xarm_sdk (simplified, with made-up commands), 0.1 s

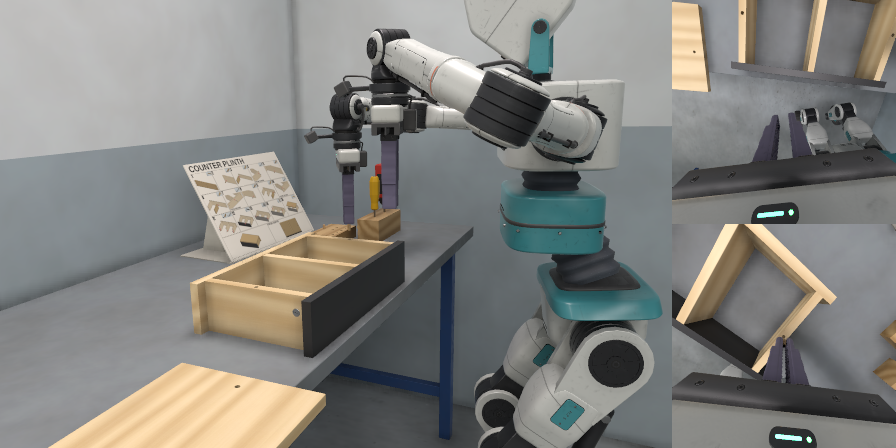R 487 -8 152, 0 0 -100, 26 -97 0, 6. L 353 292 248, 0 0 -100, 0 -100 0, 18. Base. Camera 246 1254 420, 21 -95 -21, -98 -20 -3
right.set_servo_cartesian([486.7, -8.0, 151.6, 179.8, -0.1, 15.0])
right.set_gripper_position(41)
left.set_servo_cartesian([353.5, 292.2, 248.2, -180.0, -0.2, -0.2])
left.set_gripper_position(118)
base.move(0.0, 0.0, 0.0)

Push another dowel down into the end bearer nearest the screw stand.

right.set_servo_cartesian([487.1, -7.6, 139.4, 179.8, -0.1, 14.9])
right.set_gripper_position(2)
left.set_servo_cartesian([353.5, 292.2, 247.9, -180.0, -0.2, -0.2])
base.move(0.1, 0.0, 0.0)
